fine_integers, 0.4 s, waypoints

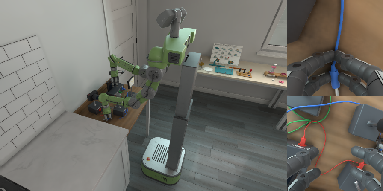R 570 -36 246, -7 10 -99, -38 92 12, 47, tips 18 -31 146, 18 31 146, -18 31 146, -18 -32 147. L 525 206 15, -6 -4 -100, -53 85 0, 0, tips 19 3 147, 18 -6 147, -18 -12 145, -18 11 145. Base. Camera -211 1103 1111, 31 -74 -60, -92 -39 0
56967,-3580,24632,6121,-30257,-1767,4655,1838,-3117,14647,1842,3138,14608,-1842,3123,14644,-1842,-3157,14651,52459,20631,1523,8396,-29578,329,0,1892,314,14661,1842,-562,14655,-1842,-1210,14505,-1842,1113,14468,0,0,0

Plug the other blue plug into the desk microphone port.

56949,-3541,24650,6121,-30258,-1764,4682,1838,-3139,14638,1842,3147,14601,-1842,3167,14616,-1842,-3193,14649,52429,20608,4625,8397,-29548,323,0,1880,-2163,13097,1842,2922,12294,-1842,1946,12670,-1842,-1929,12735,-15,5,3
